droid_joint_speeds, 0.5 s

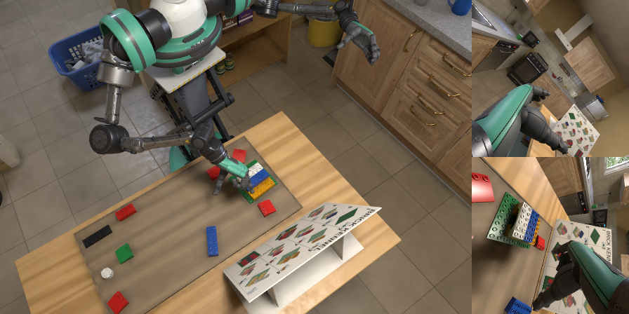R joints 32 45 -33 114 36 -73 -27, 520 -215 1017, 38 -44 -82, 57 80 -17, 72, tips 15 -12 123, 16 106 124, 6 43 74, -10 40 66, -21 39 59. L joints -11 44 32 106 -66 46 -149, 475 377 1190, 39 -92 -2, -92 -39 2, 96, tips 15 12 123, 21 -106 124, 4 -106 125, -13 -107 122, -28 -104 102. Torso joints 362. Base. Camera 892 -485 2014, -40 31 -86, 66 75 -4

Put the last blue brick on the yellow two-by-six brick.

[0.02, -0.13, 0.01, -0.10, -0.46, -0.24, 0.56, 0.25, 0.000, 0.000, 0.000, 0.000, 0.000, 0.000, 0.000, 0.000, 0.000, 0.000, 0.000, 0.000, 0.000, 0.000, 0.000, 0.00, 0.00, 0.00, 0.00, 0.00, 0.00, 0.00, 0.00, 0.000, 0.000, 0.000, 0.000, 0.000, 0.000, 0.000, 0.000, 0.000, 0.000, 0.000, 0.000, 0.000, 0.000, 0.000, 0.000, 0.000, 0.000, 0.000]
